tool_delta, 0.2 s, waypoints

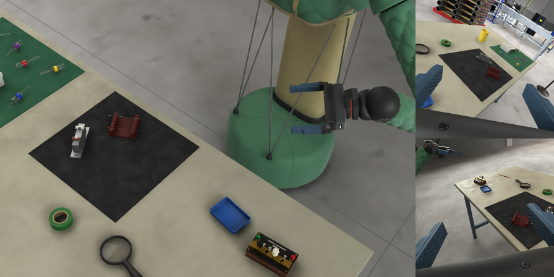R -186 942 1511, 38 19 -91, -91 -12 -40, 110. L 261 951 934, -97 21 9, 4 -21 98, 110. Camera 2079, 3 75 66, 100 -4 0

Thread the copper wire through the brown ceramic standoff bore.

R500500500500500500500 L498515552501494503460
